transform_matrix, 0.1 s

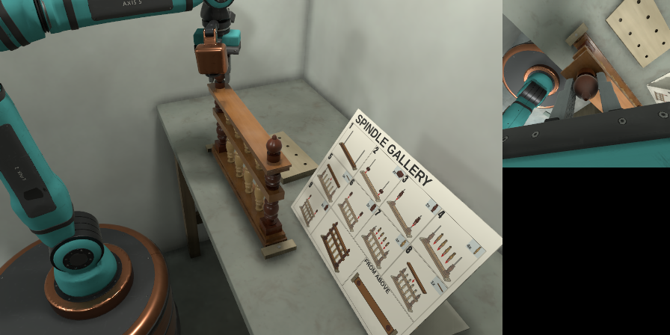R 515 113 259, 0 0 -100, 96 -29 0, 31. Camera 413 -864 718, 15 78 -61, 98 -19 0
matrix: 0.287 0.958 -0.001 0.515 0.958 -0.287 0.001 0.113 0.000 -0.001 -1.000 0.259; gripper: 0.031

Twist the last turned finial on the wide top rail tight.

matrix: 0.296 0.955 -0.001 0.515 0.955 -0.296 0.000 0.113 -0.001 -0.001 -1.000 0.259; gripper: 0.049
